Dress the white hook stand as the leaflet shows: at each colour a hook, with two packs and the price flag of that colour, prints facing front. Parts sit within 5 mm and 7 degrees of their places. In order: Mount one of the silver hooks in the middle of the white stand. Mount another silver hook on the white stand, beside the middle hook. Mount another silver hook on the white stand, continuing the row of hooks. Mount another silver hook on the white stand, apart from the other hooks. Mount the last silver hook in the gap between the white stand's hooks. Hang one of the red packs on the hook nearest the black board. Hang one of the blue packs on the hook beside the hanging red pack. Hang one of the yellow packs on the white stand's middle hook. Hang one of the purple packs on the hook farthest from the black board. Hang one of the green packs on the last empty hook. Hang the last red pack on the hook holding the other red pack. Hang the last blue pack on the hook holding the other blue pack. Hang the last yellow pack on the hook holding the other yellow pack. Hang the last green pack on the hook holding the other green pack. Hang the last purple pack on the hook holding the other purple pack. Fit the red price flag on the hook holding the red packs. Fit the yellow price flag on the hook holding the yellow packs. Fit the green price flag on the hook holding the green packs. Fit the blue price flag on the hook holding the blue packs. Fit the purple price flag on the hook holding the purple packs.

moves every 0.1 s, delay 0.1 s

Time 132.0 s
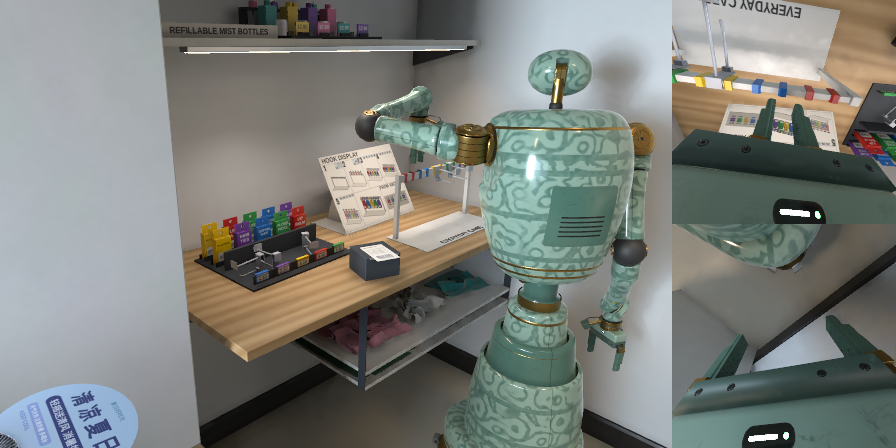C519 R737762642500600500473500596110e720645608 L577604713501600503421502439024e531564658

L442507465499504501500
L443508465500504501500
L442508465500504501500
L442507465500504502500
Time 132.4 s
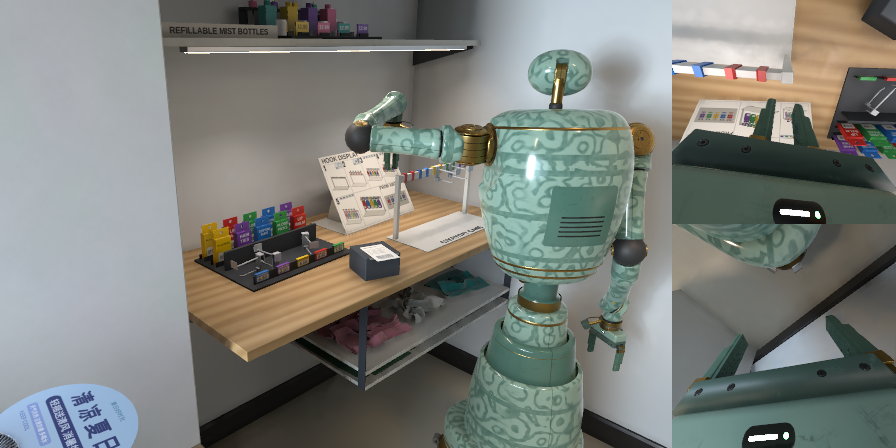C519 R737762642500600500473500596110e720645608 L550607697501600503417502444024e523568633

L442507465500504502500
L442508466500504501500
L442508466500504501500
L442507465500504501500
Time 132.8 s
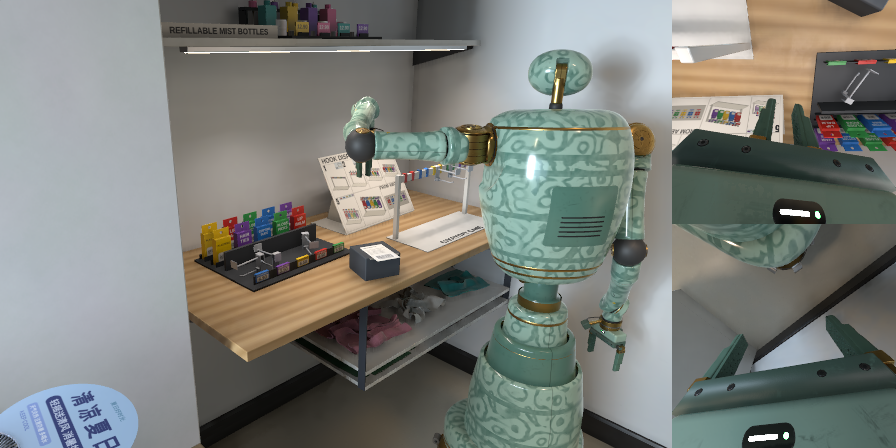C519 R737762642500600500473500596110e720645608 L525611683500600504414502450024e523570612

L442507465500504502500
L442508465500504502500e505507480
L444514466500504502500e505510484
L447523468500504501500e504509488
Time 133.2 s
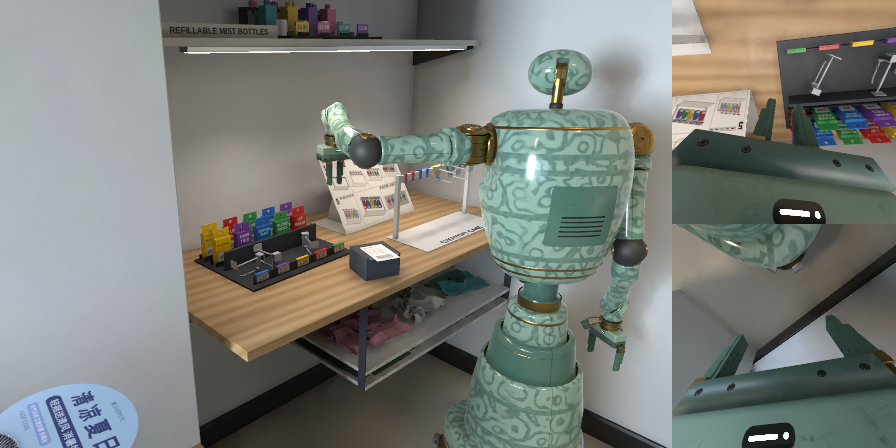C519 R737762642500600500473500596110e720645608 L501614669499600505411501455024e525572600

L456535473500504501500e503509492
L467547480501504502500e502510494
Re499501499 L479554487501504502500e502511497
Re500500501 L490554493500504502500e501509500
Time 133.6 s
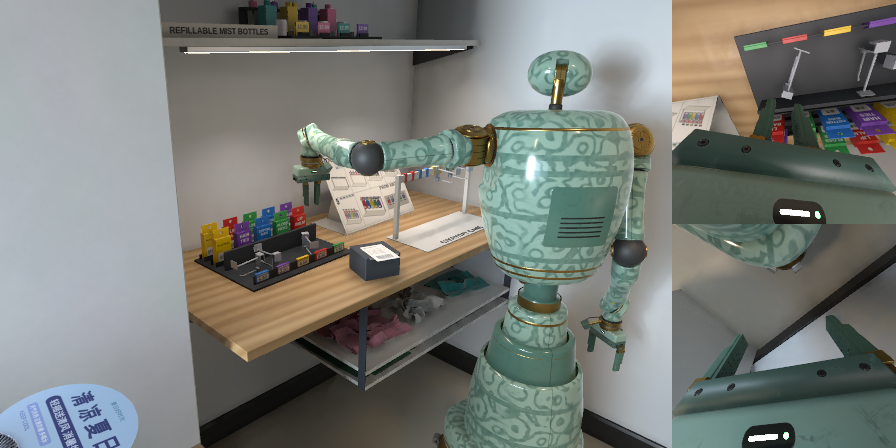C519 R737762642500600500473500596110e720645608 L484631659499600506408501460024e526576597

L497544497500503502500e500507503
L499530499
L500517499501501501500
L500508499
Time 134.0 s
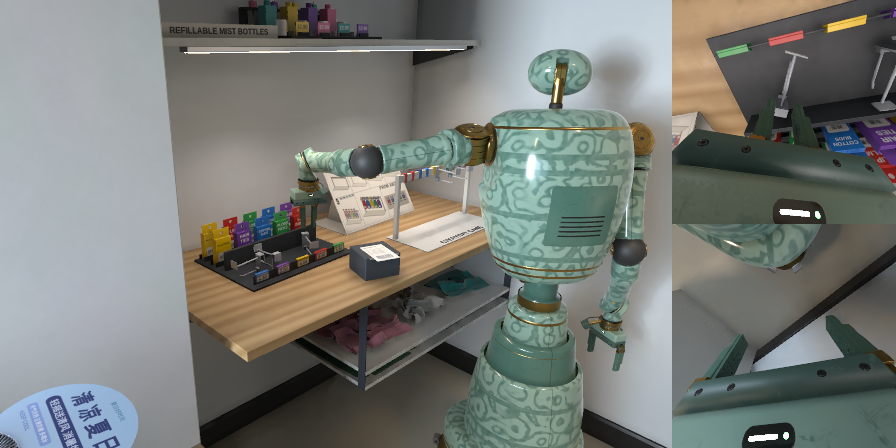C519 R737762642500600500473500596110e720645608 L482647658498600506407500464024e526579598

hold
hold
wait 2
L500504500501500500500
L499509501
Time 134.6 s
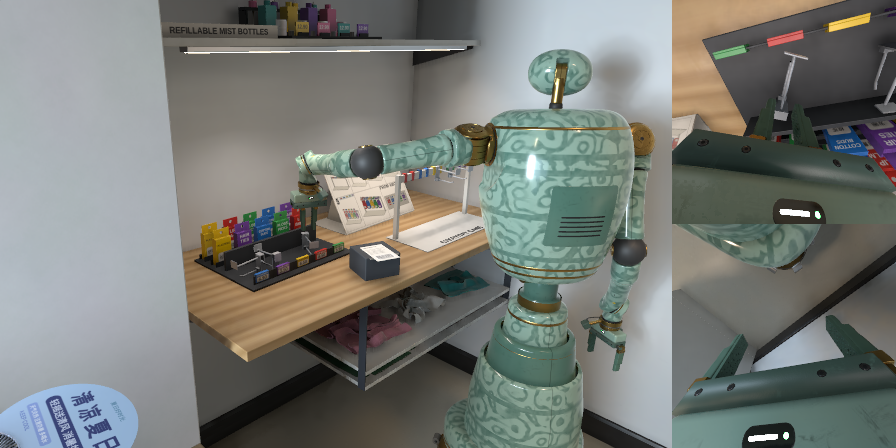C519 R737762642500600500473500596110e720645608 L482648658498600506407500464024e526579598

L499517501501500500500
L500523500
L500521500
L500515500
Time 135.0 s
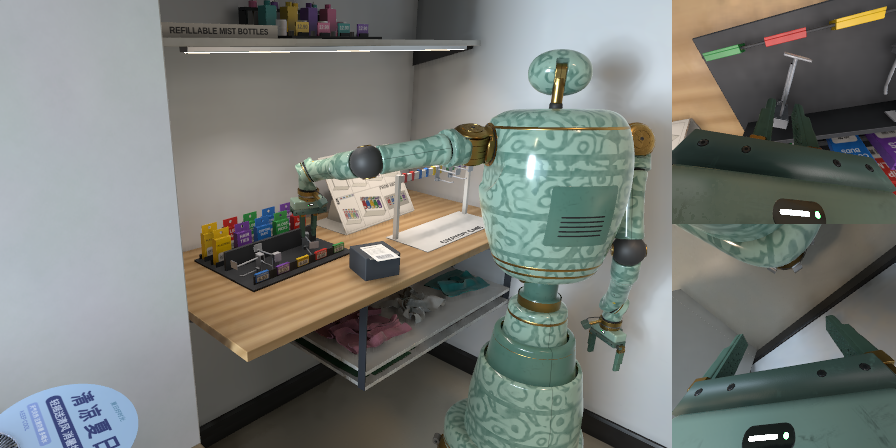C519 R737762642500600500473500596110e720645608 L482654658498600507407501464024e526579599

L500508500
L500503500
hold
hold
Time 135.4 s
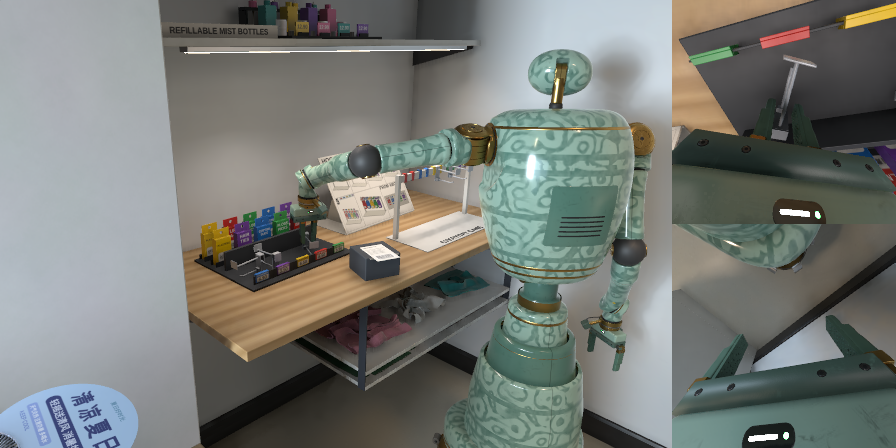C519 R737762642500600500473500596110e720645608 L482660658498600507407501464024e525579601

L500500500500500500476
hold
hold
hold
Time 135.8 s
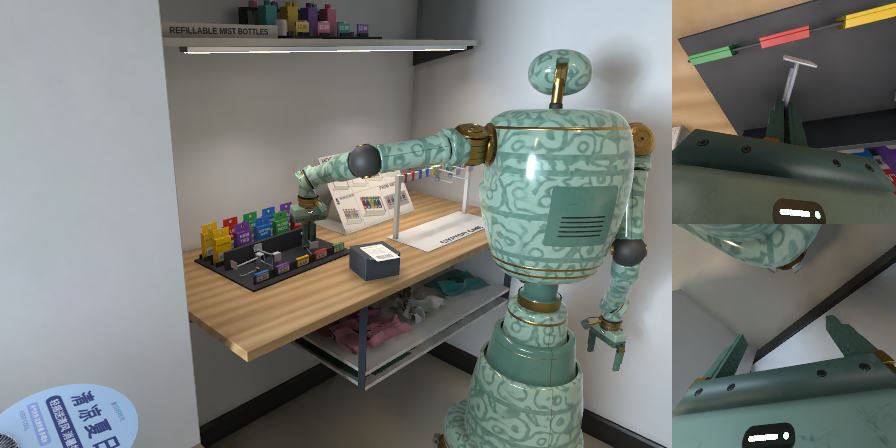C519 R737762642500600500473500596110e720645608 L482660658498600507407501464004e525579601

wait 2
L501493500
L501484500
L500471499500499500500e504501489
L500459500500498500500e503501490
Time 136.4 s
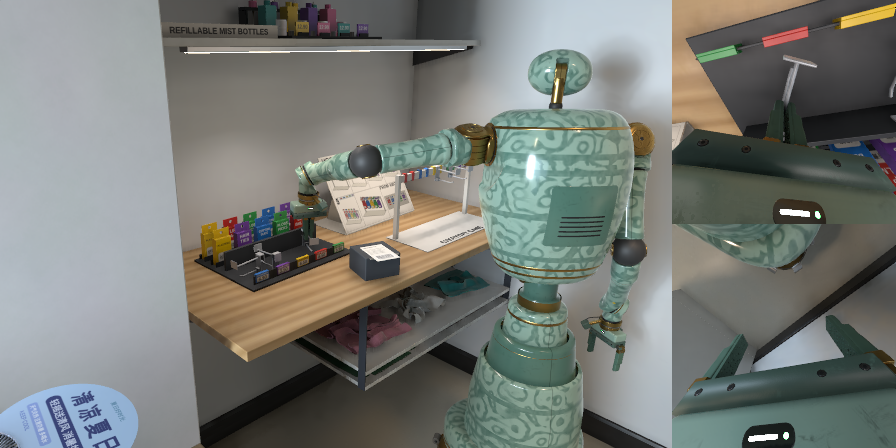C519 R737762642500600500473500596110e720645608 L482657658498600508407500464004e526579600

L500447500500497500500e501495492
L501439501499497499500e500492496
Re500501500 L504435502499497499500e499491500
L508436505499497499500e499489505
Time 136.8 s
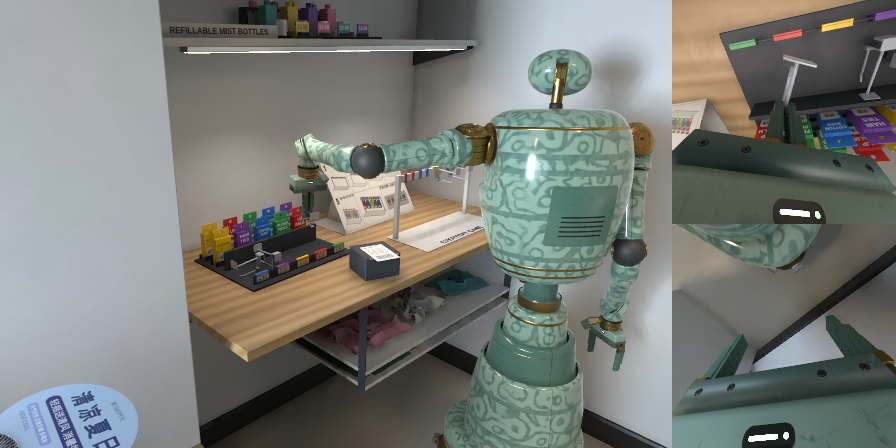C519 R737762642500600500473500596110e720645608 L482632658497600508408501460004e527578596

Re501499500 L518442512499497500500e497488507
L529450519499497500500e497487509
L541462526499497499500e496489512
L549472531499498499500e495490516
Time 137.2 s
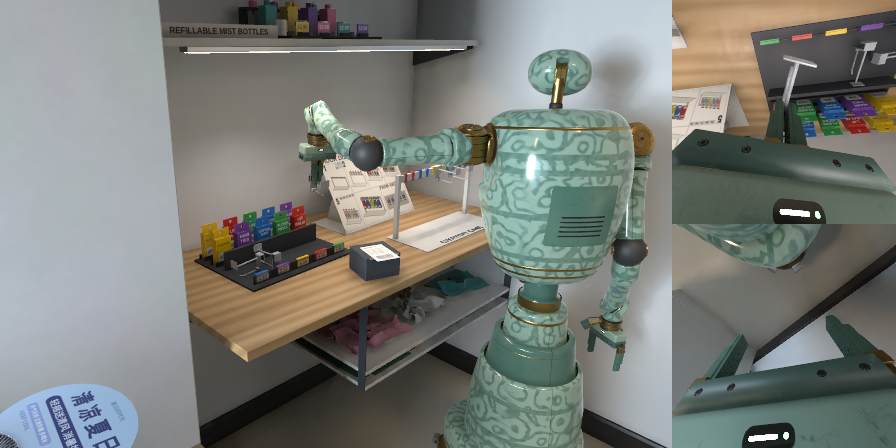C519 R737762642500600500473500596110e720645608 L492609664496600507410500456004e526573597

L554481533499498499500e495490518
L556485534499497499500e494493523
L556487534499497498500e494495529
L556488535500497498500e494497535
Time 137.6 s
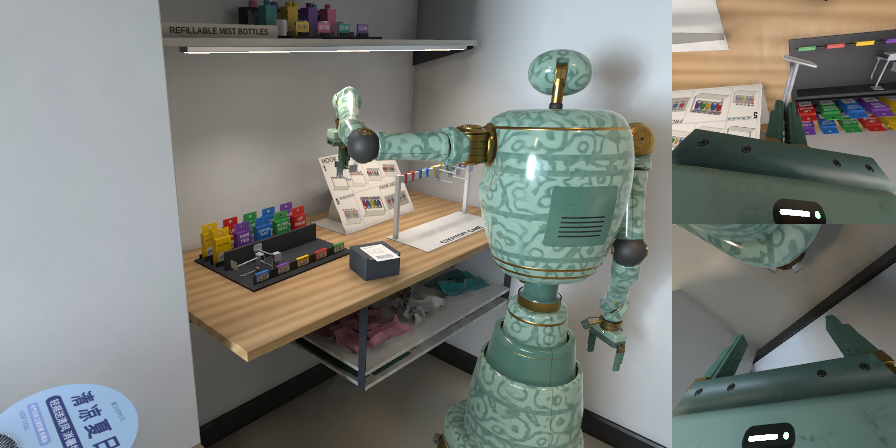C519 R737762642500600500473500596110e720645608 L514601677496600505412499452004e524569605

L557489535500497499500
L557487534499497499500
L557487534499497499500
L557488534500497499500
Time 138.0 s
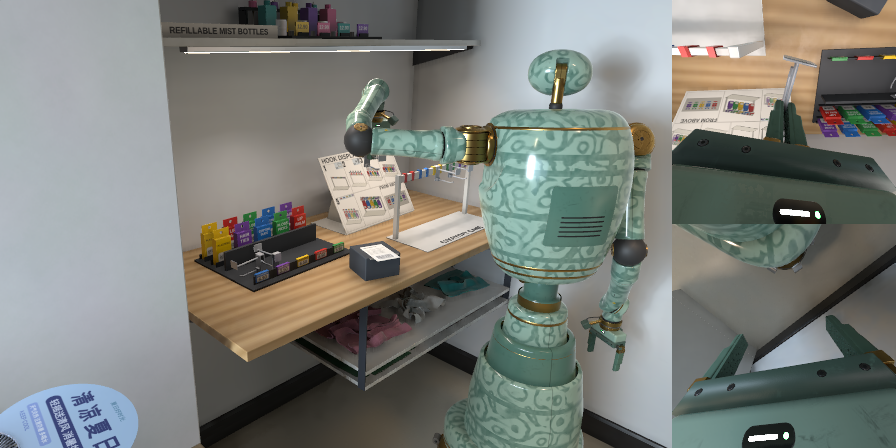C519 R737762642500600500473500596110e720645608 L538596692497600504414500448004e522568622

L556488534500497499500e508488554
Re501499501 L556487534500497499500e513477550
Re501500499 L556486534500497499500e518473549
L555487533500497499500
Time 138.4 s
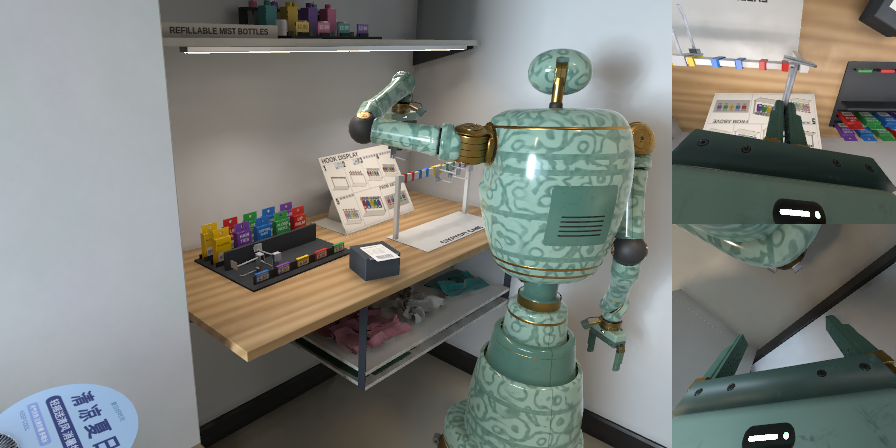C519 R737762642500600500473500596110e720645608 L562590706497600503417500444004e526564645

L555487533500497499500
L555487534500497500500
L555487534501497500500
L556487534501497499500e541487543
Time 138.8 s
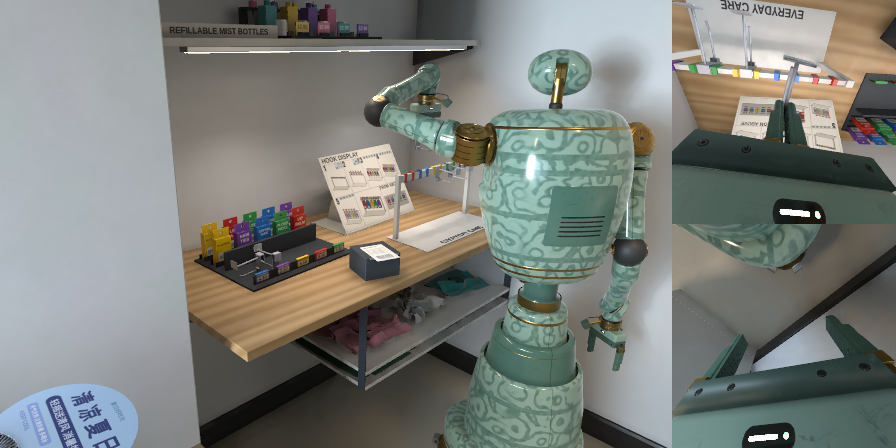C519 R737762642500600500473500596110e721645608 L585585720497600502419499441004e538554666

L555487534501497499500
L555488534500497499500
L556488534501497499500
L556490534501497499500e558493529
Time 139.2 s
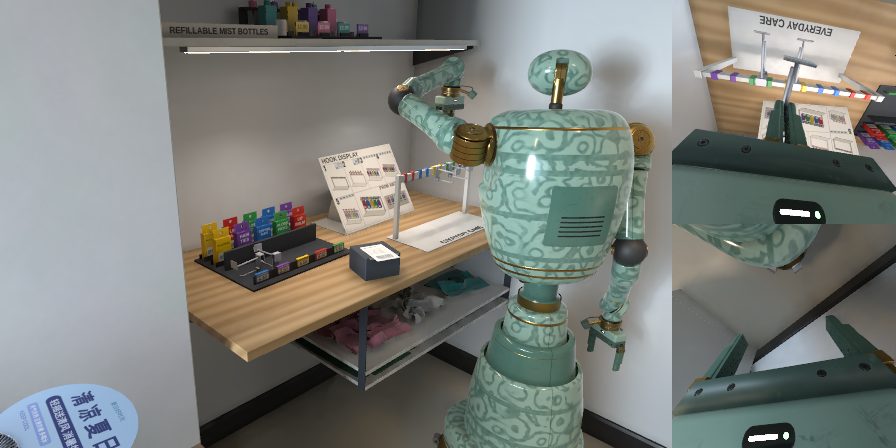C519 R737762642500600500473500596110e720645608 L609580734498600501422499437004e558547684

L552499532501497499500e556502525
L546512529501497499500
L535530522501497500500
L524544515501498500500
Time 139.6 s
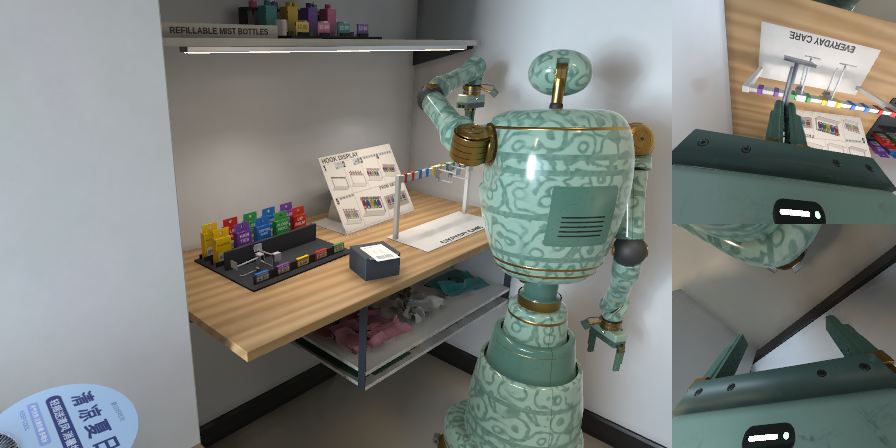C519 R738762642500600500473500596110e721645608 L629580746499600500425499434004e582546694

L512550508501498499500
L504548503501498499500
L500536501500498499500
L499522500
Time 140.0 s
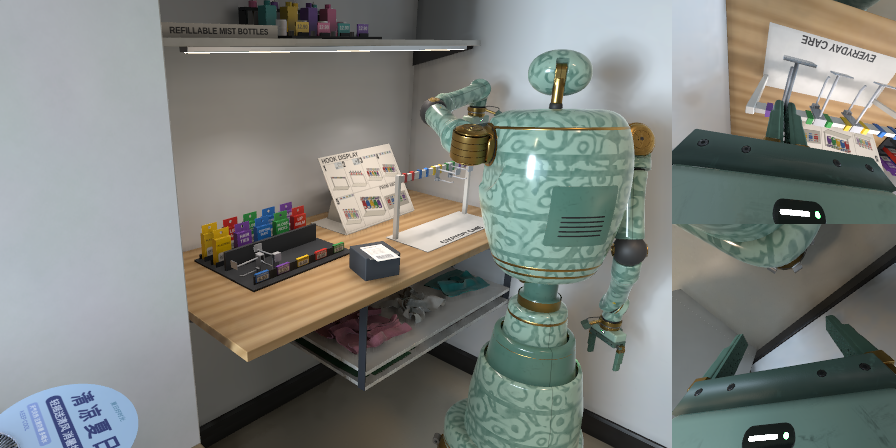C519 R737762642500600500473500596110e721645608 L636602750499600501427500432004e587558698

L499511500
L500505500
hold
L500500499
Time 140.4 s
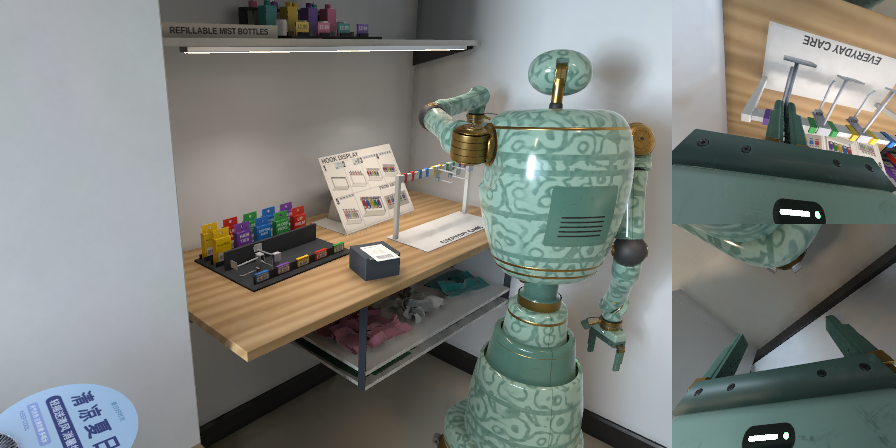C519 R737762642500600500473500596110e721645608 L636606750499600501428500431004e586562699

hold
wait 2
L498501502501500501500
L497503503
L496506503501501501500
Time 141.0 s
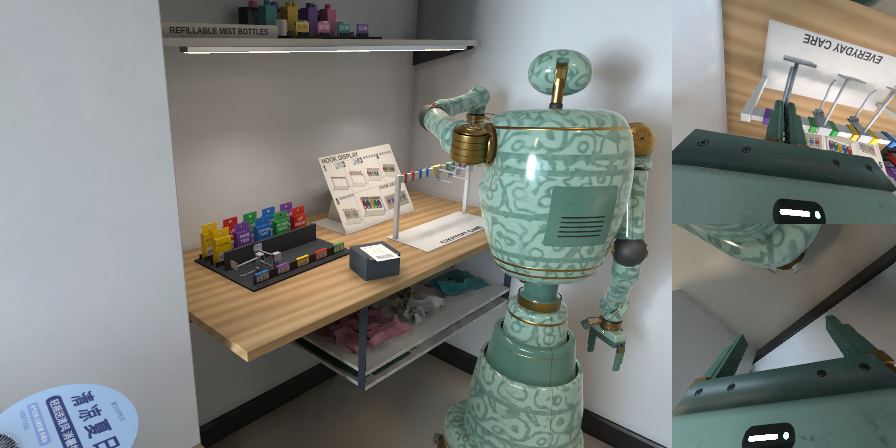C519 R737762642500600500473500596110e721645608 L635607751498600501428500431004e585562699

L496509503501501501500
L497513503e499513501
L499515501
L500515500
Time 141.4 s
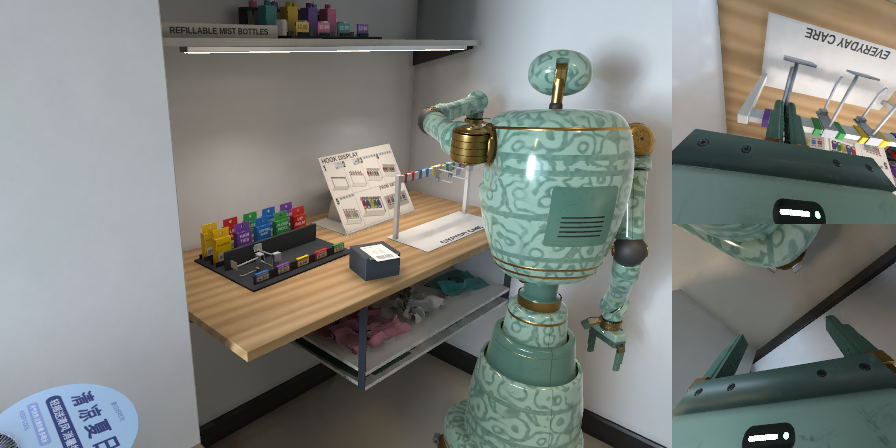C519 R737762642500600500473500596110e721645608 L634612752498600502427500432004e585566699

L500511500
L499506500
L500502500
hold
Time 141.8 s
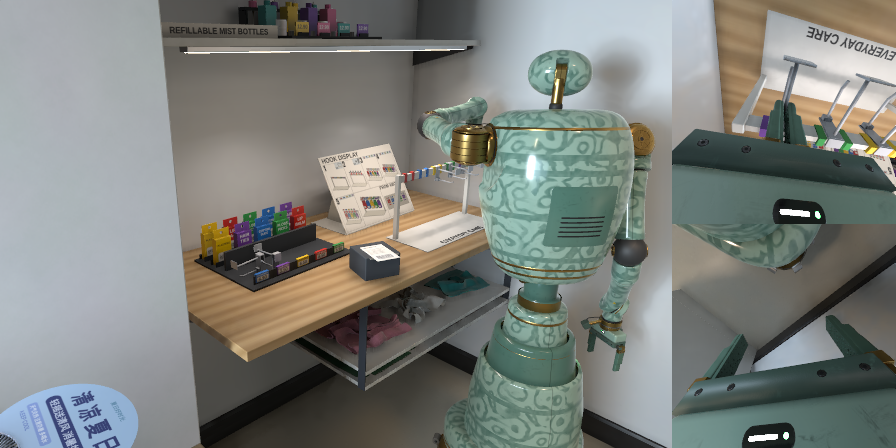C519 R737762642500600500473500596110e720645608 L634616752498600502427500432004e585569699

hold
hold
L499499500500500500520
hold
hold
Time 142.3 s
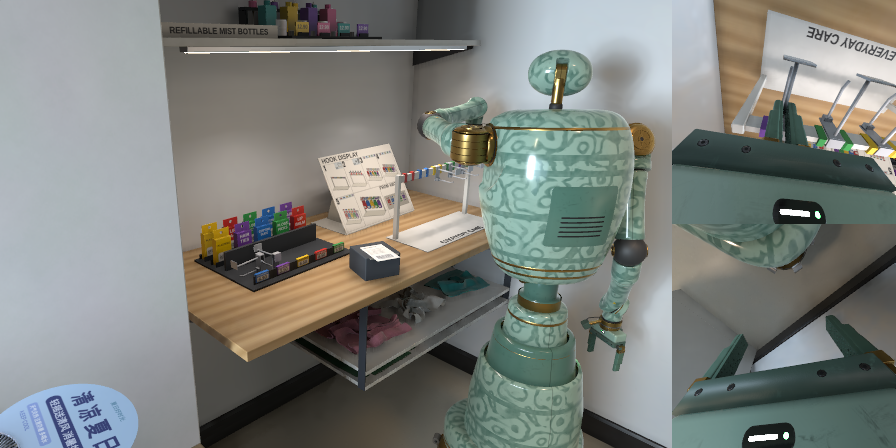C519 R737762642500600500473500596110e720645608 L634616752498600502427500431021e585569699

hold
L501497499
L501491499
L499483499501502500500
L496477498501506500500
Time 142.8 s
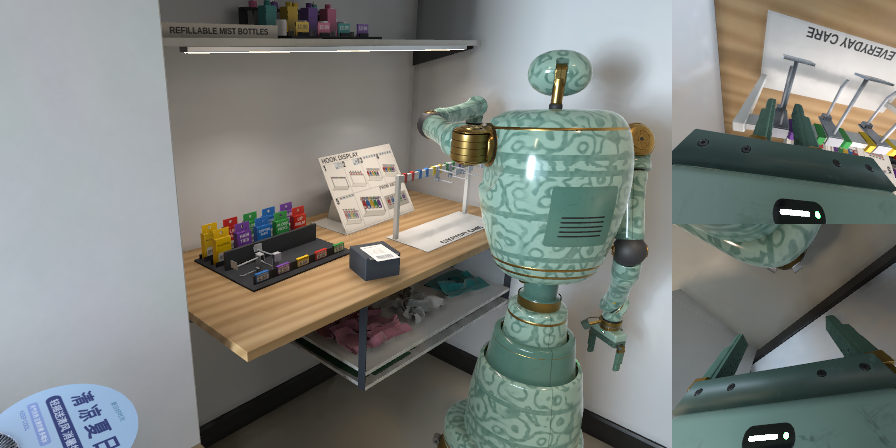C519 R737762642500600500473500596110e720645608 L634614752498600502427500431024e585568699

L490477495500510500500
L483481491500515500500
L478486488500518500500
L476489487500518500500
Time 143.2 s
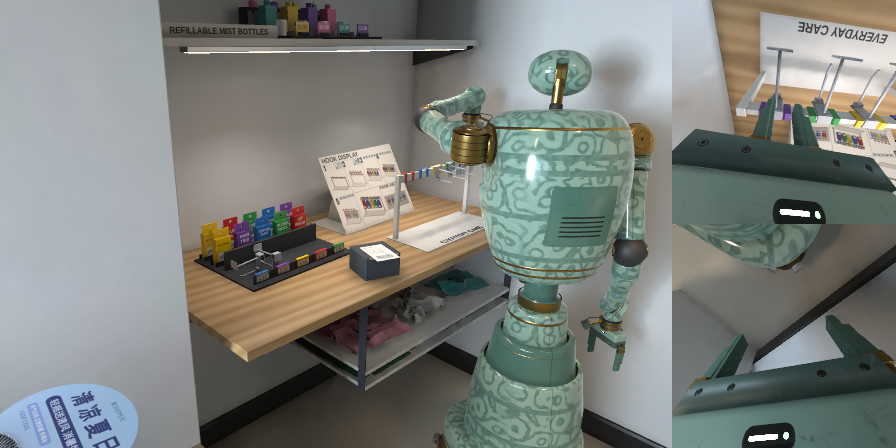C519 R737762642500600500473500596110e720645608 L630605750498600504418500443024e580564698

L476491486500518501500
L478493487500516501500
L482494490499513500500
L486496493499510500500
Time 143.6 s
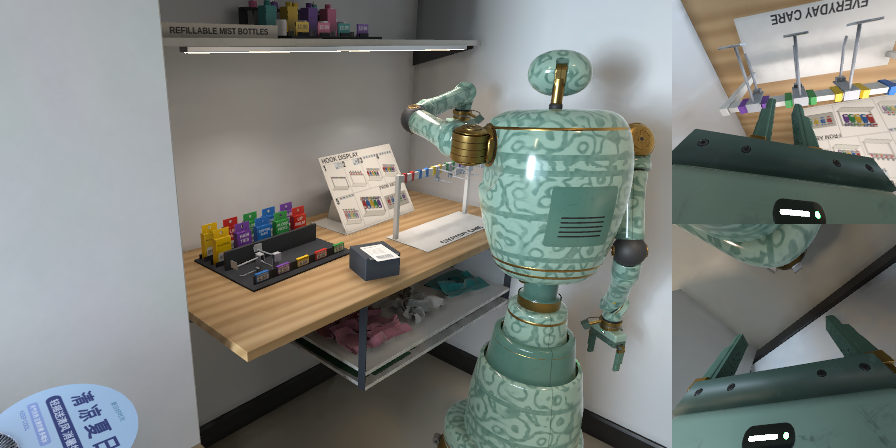C519 R737762642500600500473500596110e720645608 L620601745498600505406500466024e569563694

L492498496499506500500
L497500498
hold
L500500499
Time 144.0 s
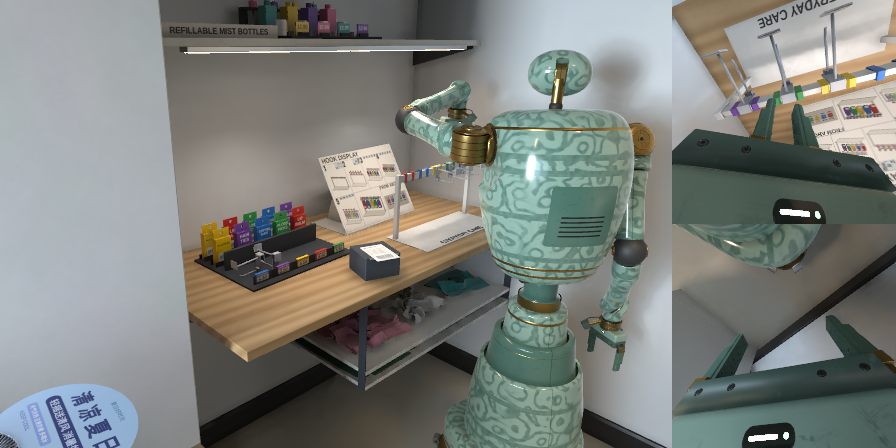C519 R737762642500600500473500596110e720645608 L616600743499600504403500475024e565564692

hold
hold
Re507499499 L500499500
Re513498498
hold
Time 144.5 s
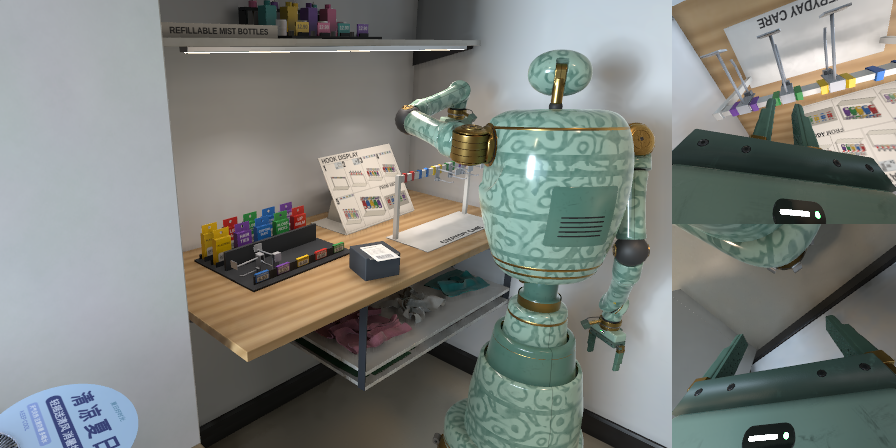C519 R737762643500600500473500596110e721645608 L616600743499600504403500475024e565564692

hold
hold
hold
B498503500
B494509500
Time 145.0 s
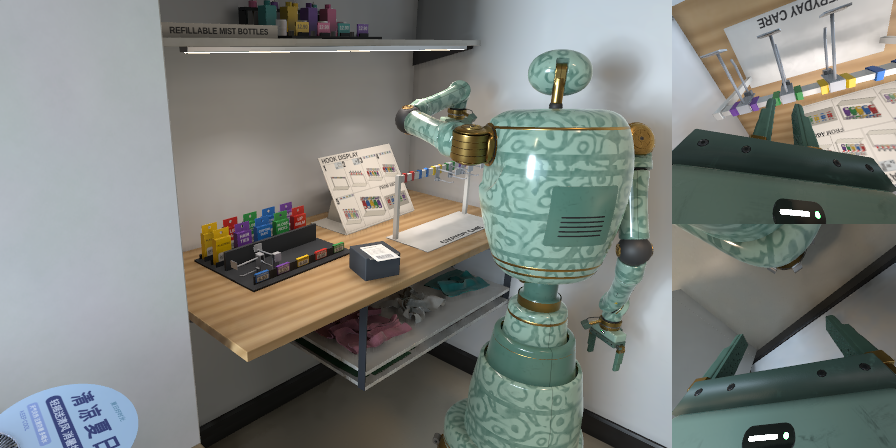C519 R737762642500600500473500596110e724645607 L616600743499600504403500475024e565564692

B490516500
L498499498501500500500 B486522499
B482528499
B479533499
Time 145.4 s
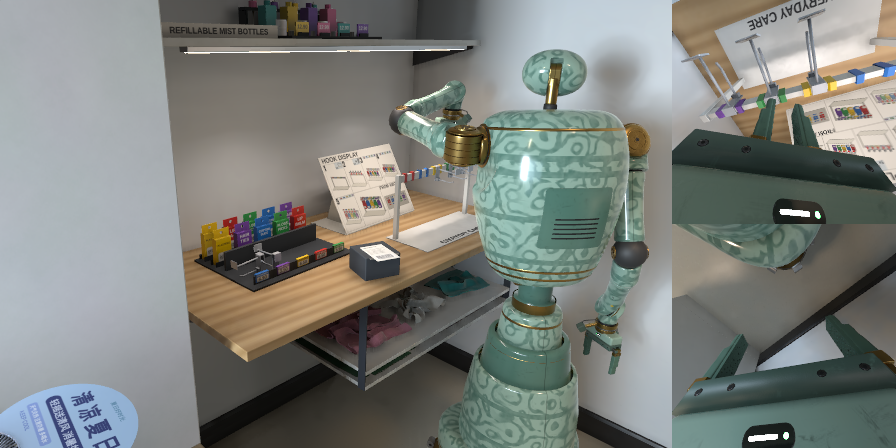C519 R730762637500600500473500596110e718645602 L609600737499600505403500475024e559564688

B476538500
B475540500
B474541499
B474541499
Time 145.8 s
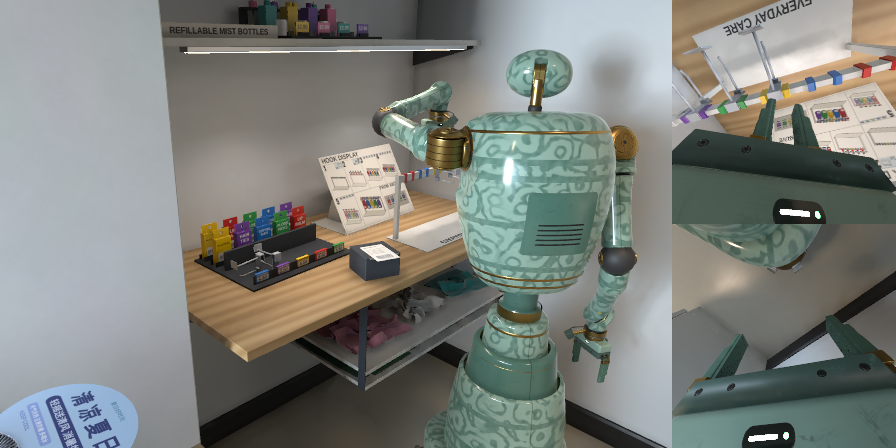C519 R715762625500600500474500596110e703645591 L593600725499600505403500475024e545564677

B475540499
B476538499
B478534500
B482528500
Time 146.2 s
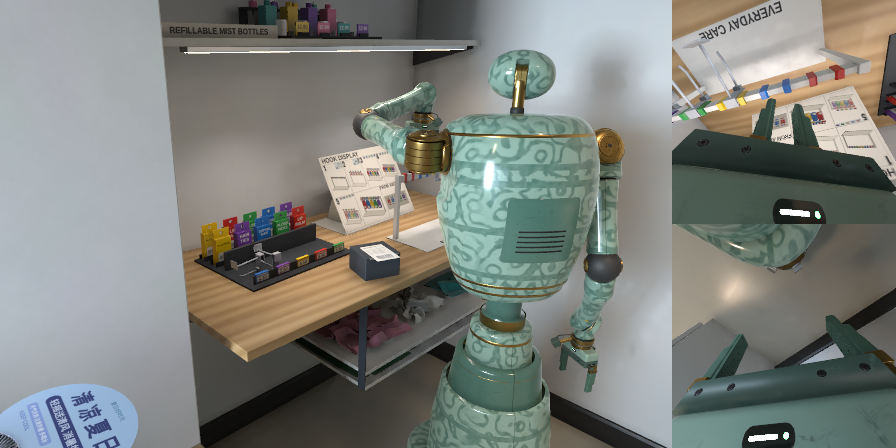C519 R701762614500600500474500597110e687645579 L580600715499600505403500476024e529564664

B486523499
B490517499
B494509500
hold
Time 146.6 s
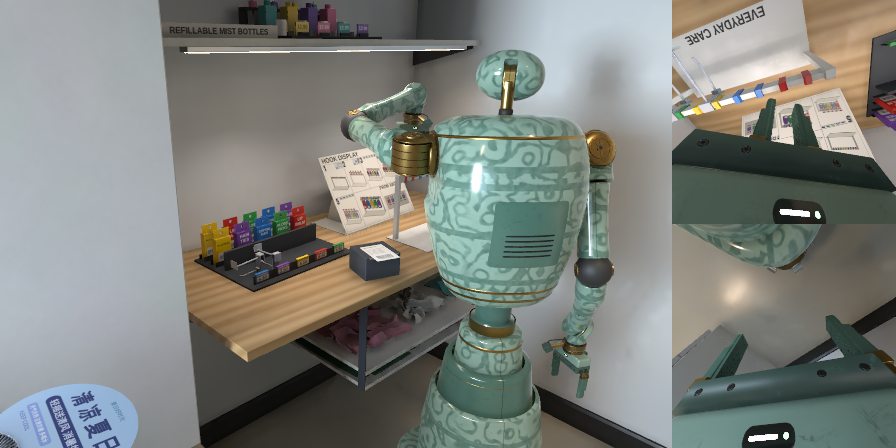C519 R692762606500600500474500597110e678645571 L570600708499600505403500476024e520564657

hold
hold
hold
hold
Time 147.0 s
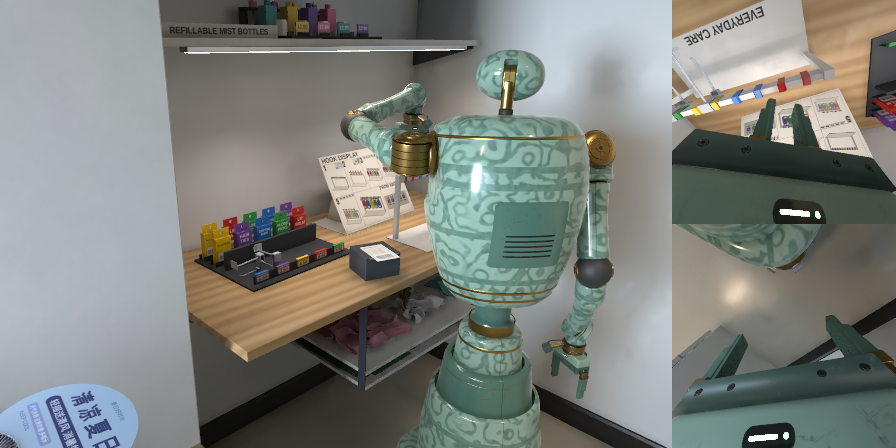C519 R691762606500600500474500597110e677645571 L570600707499600505403500476024e519564657

hold
hold
hold
hold
L497496497500501500500
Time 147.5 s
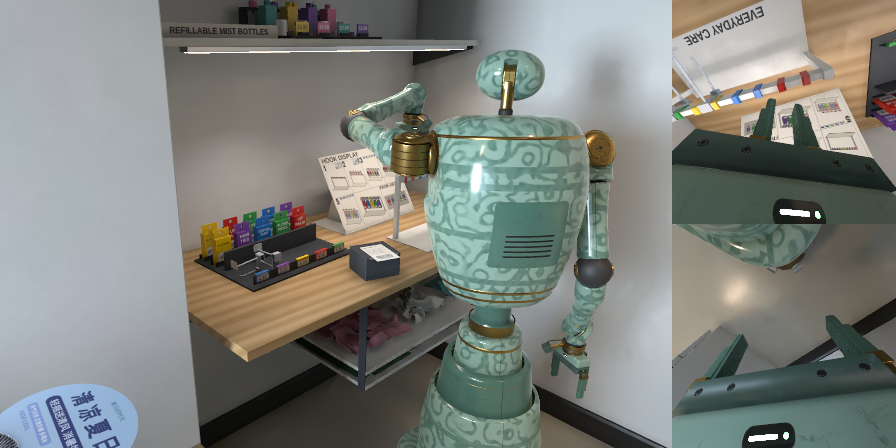C519 R691762606500600500474500597110e677645571 L570600707499600505403500476024e519564657

L492493494500502500500
L481496486500505500500
L470502477500507500500
L460510469500509500500
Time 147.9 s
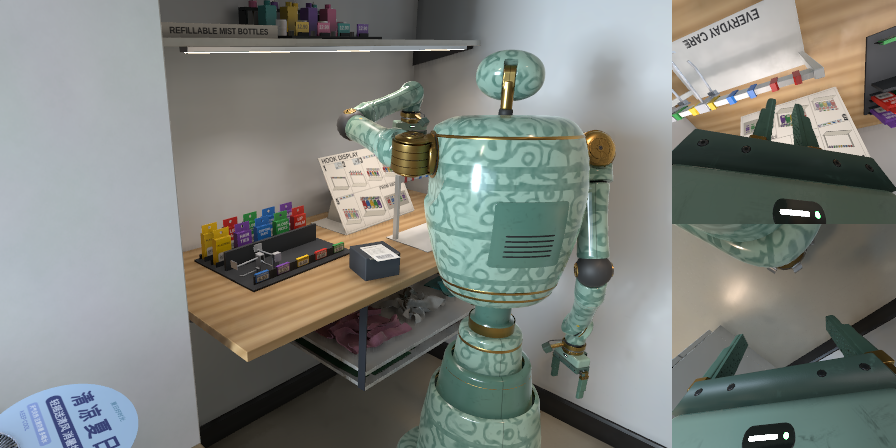C519 R691762606500600500474500597110e677645571 L566599704499600505402500479024e515563654

L453516465500511500500
L450520463499511500500e456523459
L450521462499511500500
L450521462499512500500
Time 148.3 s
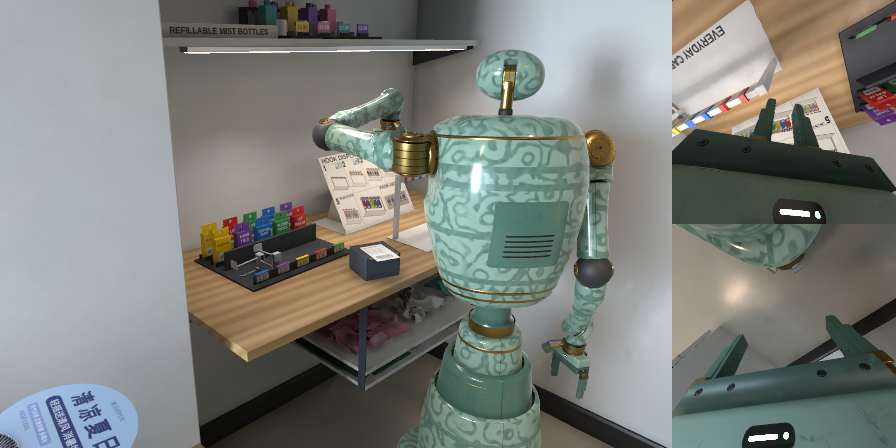C519 R691762606500600500474500597110e677645571 L547605690500600506400500494024e496570640

L450521462499512500500
L450521462499512500500
L450521462500511500500
L450520462500511500500
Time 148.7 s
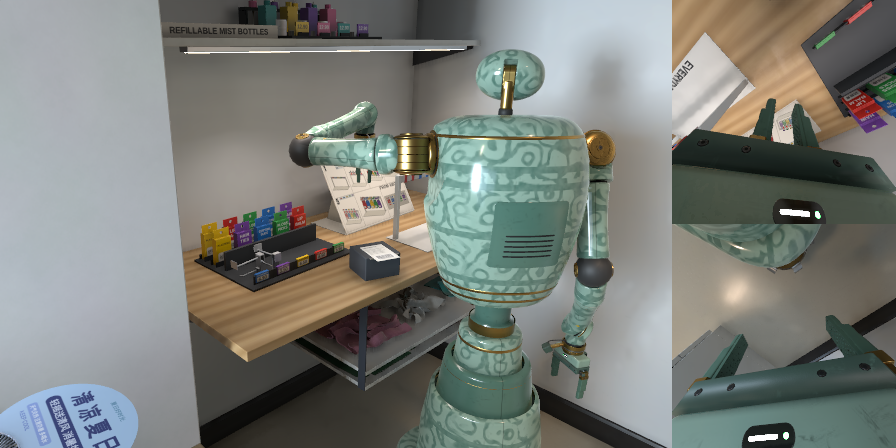C519 R691762606500600500474500597110e677645571 L528613677501600506400501509024e481576616

L450520462500511501500
L450520462500512501500
L451520462499512500500
L450520462499511500500
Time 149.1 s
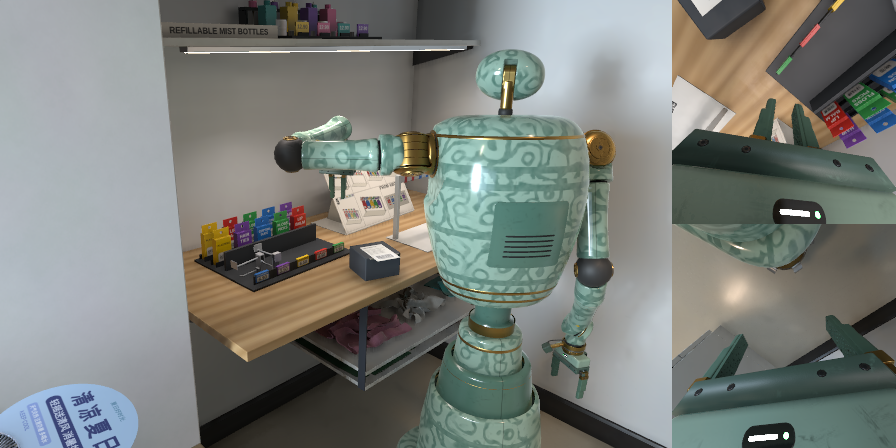C519 R691762606500600500474500597110e677645571 L504623659502600506404500528024e475572589

L450519463500511500500
L451519463501512500500e509484462
L451520463501512500500e509491468
L450520463500512500500e508494474
